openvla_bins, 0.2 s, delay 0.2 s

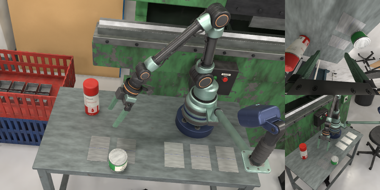R -113 80 1128, -49 69 53, 28 70 -66, 80. Camera 1013, 9 -70 -71

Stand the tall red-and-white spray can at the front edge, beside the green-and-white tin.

121 98 146 124 133 154 255
